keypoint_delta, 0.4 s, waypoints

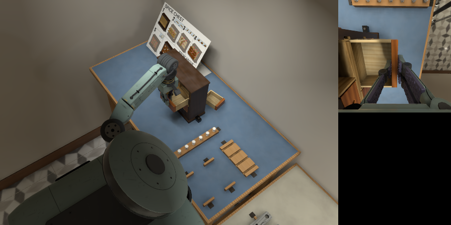R -7 1160 900, 0 100 0, -81 0 -58, 12. Base. Camera 1339, 0 82 58, 100 0 0

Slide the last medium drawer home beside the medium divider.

R518500513489500493509500507 B500500500
